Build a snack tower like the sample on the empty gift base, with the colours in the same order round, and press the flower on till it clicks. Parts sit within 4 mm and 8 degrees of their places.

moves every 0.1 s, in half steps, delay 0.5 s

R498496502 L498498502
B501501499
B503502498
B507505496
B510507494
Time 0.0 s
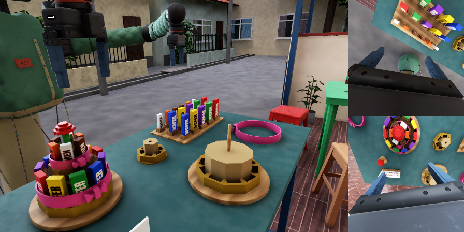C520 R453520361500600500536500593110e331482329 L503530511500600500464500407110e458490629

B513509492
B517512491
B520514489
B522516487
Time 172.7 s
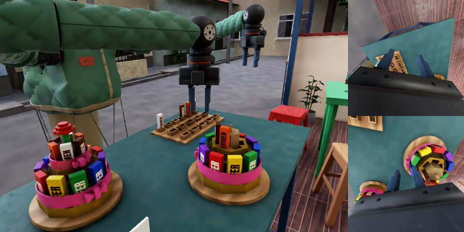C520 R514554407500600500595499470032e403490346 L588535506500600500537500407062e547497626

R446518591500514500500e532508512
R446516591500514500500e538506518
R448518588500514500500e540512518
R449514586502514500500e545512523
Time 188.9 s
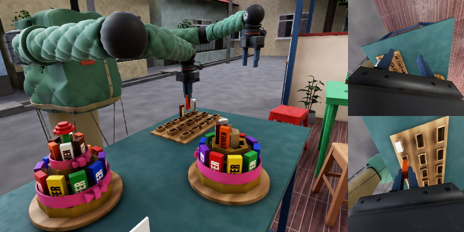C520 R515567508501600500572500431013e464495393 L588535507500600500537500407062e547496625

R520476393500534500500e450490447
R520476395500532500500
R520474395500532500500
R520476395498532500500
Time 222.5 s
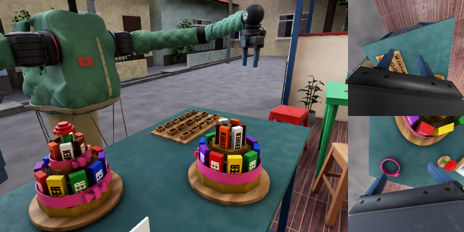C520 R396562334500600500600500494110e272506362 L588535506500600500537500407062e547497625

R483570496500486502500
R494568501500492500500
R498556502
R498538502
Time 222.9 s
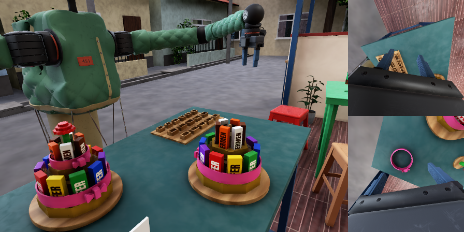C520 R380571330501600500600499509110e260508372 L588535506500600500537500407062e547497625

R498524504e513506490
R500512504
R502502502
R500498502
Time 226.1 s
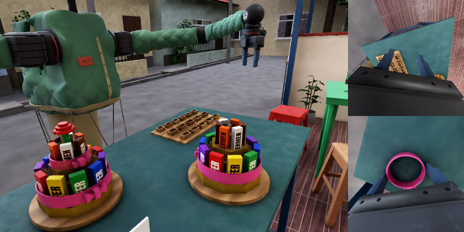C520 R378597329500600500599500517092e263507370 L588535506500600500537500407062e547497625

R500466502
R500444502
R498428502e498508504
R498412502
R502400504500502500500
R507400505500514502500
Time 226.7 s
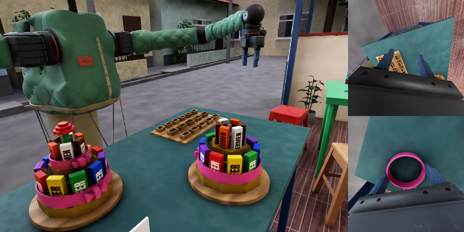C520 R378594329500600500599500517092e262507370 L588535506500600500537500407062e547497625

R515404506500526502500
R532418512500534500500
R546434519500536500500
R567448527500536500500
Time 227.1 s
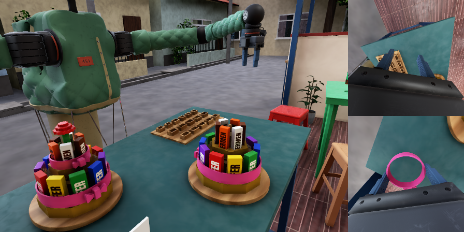C520 R378577329500600500599500516092e259508373 L588535506500600500537500407062e547497625

R584460531500536500500
R595466536500536500500
R595470536500536500500
R595470536500536498500
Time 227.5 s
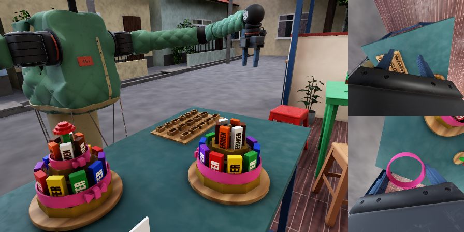C520 R384560331500600500600500493092e264507369 L588535506500600500537500407062e547497625

R597470537500536498500
R597470537500536500500e603480448
R595470537500536500500e605474452
R595470536500536498500e604480456
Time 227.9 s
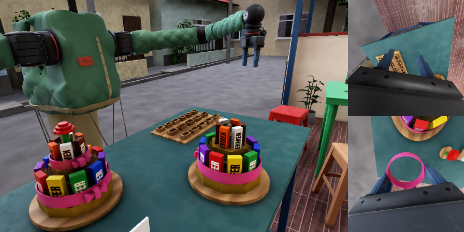C520 R403553338499600500594501467092e279505358 L588535506500600500537500407062e547497625

R597470535500538498500e608484459
R597470537500538500500e613478463
R595470536500536500500e613480469
R595470536500536500500e616478475
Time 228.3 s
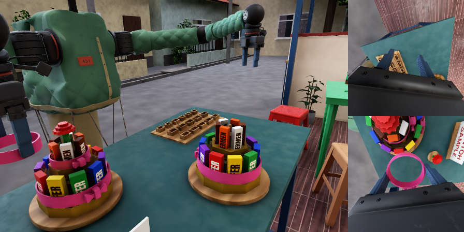C520 R424547345499600500582501443092e298501347 L588535506500600500537500407062e547497625

R595470536500536498500
R597470537500538498500
R597470535500538500500
R595472536500536500500
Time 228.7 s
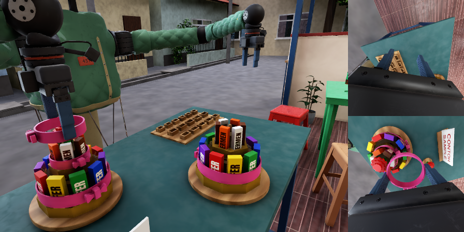C520 R445541352499600500563501422092e320497340 L588535506500600500537500407062e547497625

R595472536500536498500e613478499
R592472534500536498500e611474505
R594468534500536500500e612474509
R595470536498536500500
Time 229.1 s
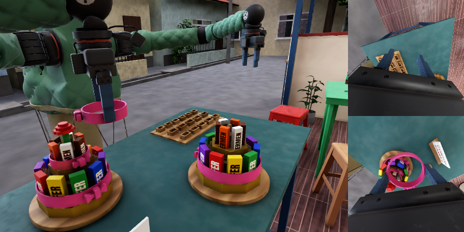C520 R466535359499600501539501408092e343492336 L588535506500600500537500407062e547497625

R592470534498536498500
R592472534500536498500
R594472534500536498500
R590472532500536500500
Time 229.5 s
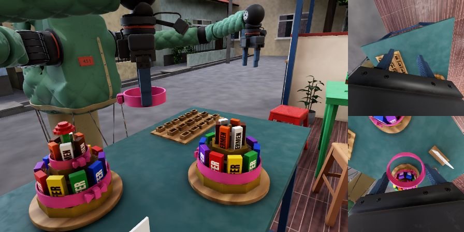C520 R487530367499600501513501401092e365486337 L588535506500600500537500407062e547497626

R590472532500536500500e607476538
R582478529500534498500
R574484528498532498500
R557504520500532498500
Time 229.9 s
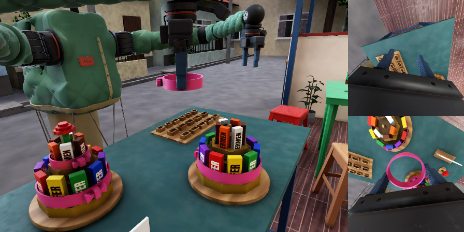C520 R508524374499600501486500401092e386482341 L588535506500600500537500407062e547497626

R544522515500532498500
R529546509500532498500
R517562506500530500500
R506578503500518500500
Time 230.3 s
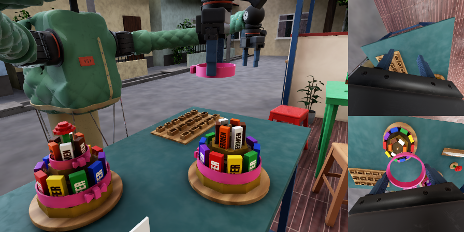C520 R527520380499600501461500408092e404477348 L588535507500600500537500407062e547497626

R498582500
R496574500
R496562500
R496548500
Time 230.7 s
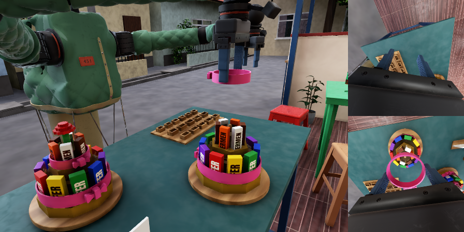C520 R535529383500600501440500420092e411480351 L588535506500600500537500407062e547497625

R496536500
R498522500
R496514500e515508506
hold
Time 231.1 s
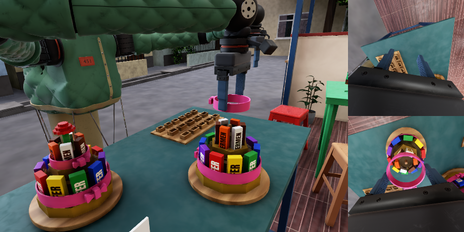C520 R535546383500600500438500421092e412488350 L588535506500600500537500407062e547497626

hold
hold
R498498498
hold
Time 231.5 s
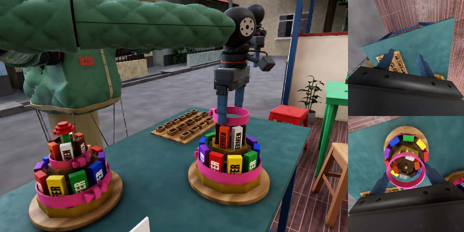C520 R535552383500600500439500421092e412491349 L588535506500600500537500407062e547497626

R498498498
R496498496
hold
hold
hold
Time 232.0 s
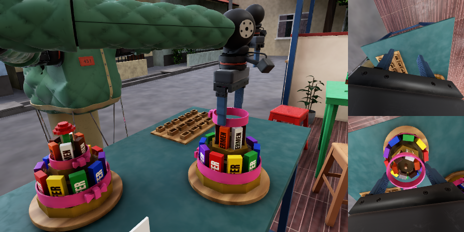C520 R535553383500600500438500421092e412490349 L588535506500600500537500407062e547497626

hold
hold
hold
hold
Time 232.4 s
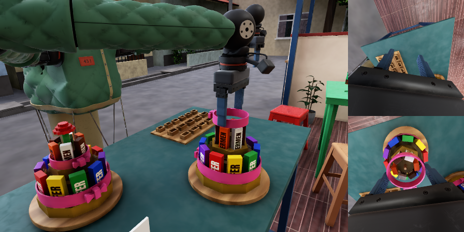C520 R535553383500600500439500421092e412490349 L588535506500600500537500407062e547497626

hold
R496496500
hold
R496496500
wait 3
R498500502
R498504502
R498506502
R498508500
R498508500
R496508500
R496508500
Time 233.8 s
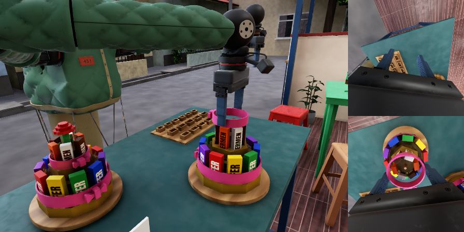C520 R535553383500600500439500421092e412491349 L588535506500600500537500407062e547497626

R496506498
R498502498
hold
hold
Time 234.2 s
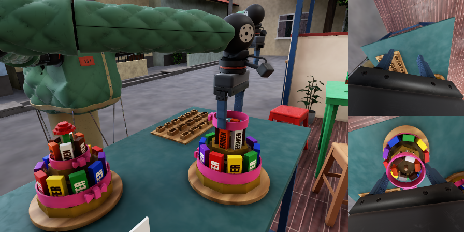C520 R535555383500600500439500421092e412492349 L588535506500600500537500407062e547497626

hold
R496510500
R496524500
R496534500
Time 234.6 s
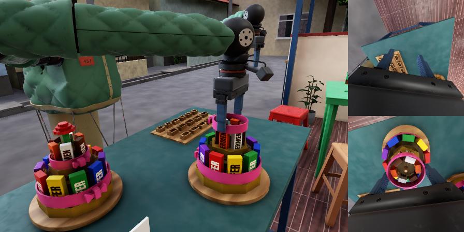C520 R535557383500600500439500421092e412492349 L588535506500600500537500407062e547497626

R498536500
R498534500
R498524498
R496514498
R496510500
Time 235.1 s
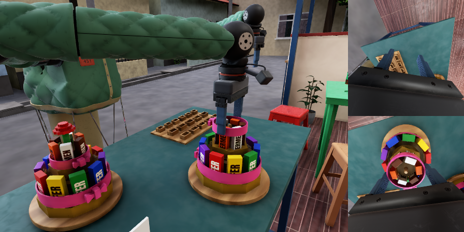C520 R535560383500600500439500421092e412495349 L588535506500600500537500407062e547497626

hold
hold
hold
R498498500500500500515
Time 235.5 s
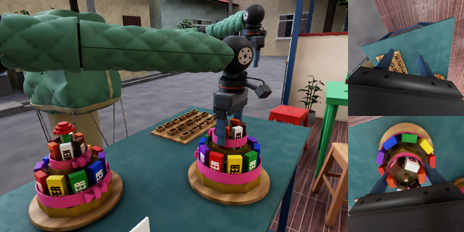C520 R535567383500600500439500421092e413498349 L588535506500600500537500407062e547497626

hold
hold
hold
hold
hold
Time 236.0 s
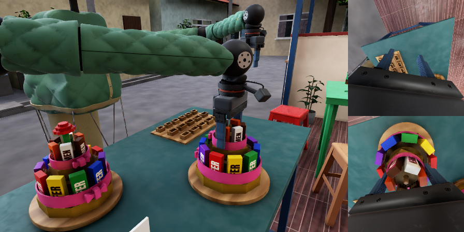C520 R535569383500600500439500421092e413498349 L588535506500600500537500407062e547497626

R496488498
R496476498
R496456500
R496440500
R493432495500498500462
R485432490500496500500
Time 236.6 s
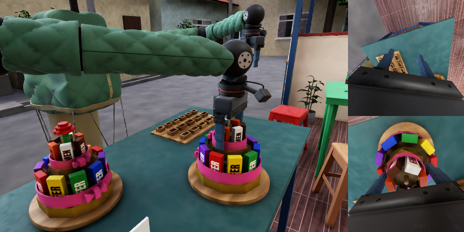C520 R535569383500600500439500421107e413498349 L588535506500600500537500407062e547497626

R472446481500496500500
R463462472500496500500e475486491
R447482460500496500500e462496484
R434498453500494500500e447508478
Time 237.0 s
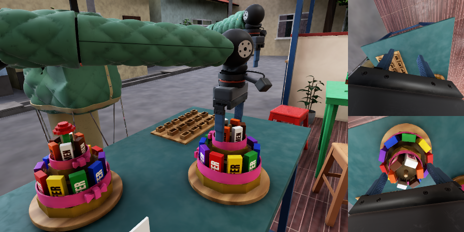C520 R534559383500600500439500421107e412493349 L588535506500600500537500407062e547497626

R425510444500494500500e437516475
R416518437500494500500e427516474
R414520437500494500500
R414520435
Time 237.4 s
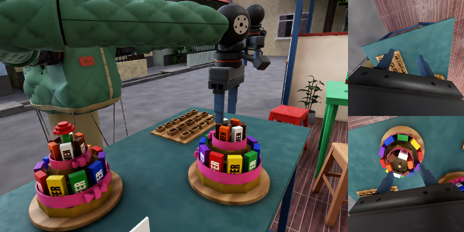C520 R528549378500600500441500419069e403489346 L588535506500600500537500407062e547497625

R414520437500496500500
R414520437500494500500
R414520435500494500500
R416520437500494502500e429512492
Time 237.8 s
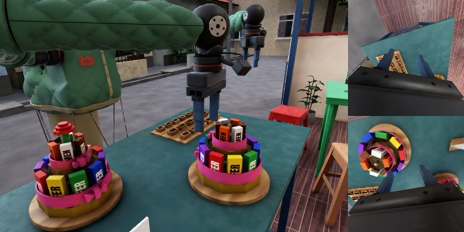C520 R513552366500600500445500417069e385491340 L588535506500600500537500407062e547497626

R414520435500494502500
R417520439500494500500
R414522437500494500500
R416518437500494500500
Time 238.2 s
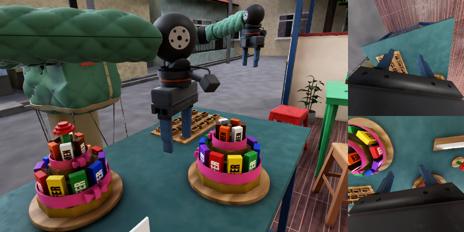C520 R495557353500600500448500415069e366495336 L588535506500600500537500407062e547497626

R416518437500494500500
R417518439500496500500e438512505
R419520441500496500500e444506506 Le506502485
R425518444500496500500
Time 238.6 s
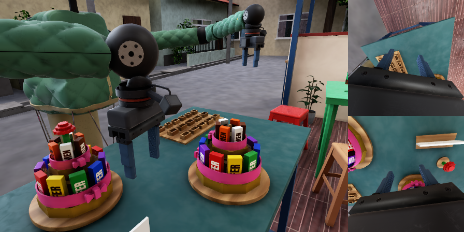C520 R477562339500600500452500412069e348498335 L588535506500600500537500407062e547497626

R434518453500496500500
R447512462500496500500
R458520471498496500500
R474526481498496500500
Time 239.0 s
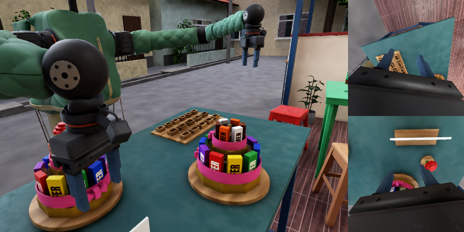C520 R459566326500600500455500411069e331500337 L588535506500600500537500407062e547496626

R485528492
R494522499
R498512502
hold
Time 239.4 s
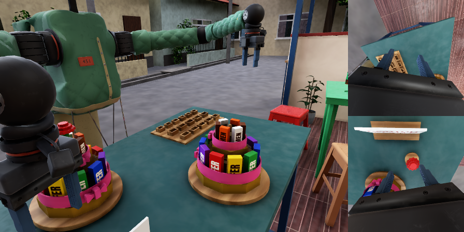C520 R446571316500600501458501409069e321503339 L588535506500600500537500407062e547497625

hold
R498496502
hold
hold
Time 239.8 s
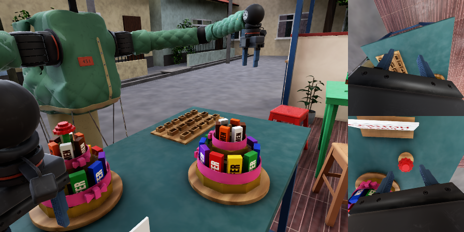C520 R443577314500600500459500409069e320504339 L588535506500600500537500407062e547497625

R500496502
R502496504
hold
hold
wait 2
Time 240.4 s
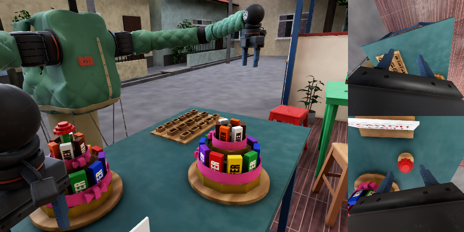C520 R443577314500600500459500409069e320504339 L588535506500600500537500407062e547497625

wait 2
R498510502500498500500
R498526502
R498536502
R498538502e521504494
R498530502e522504496
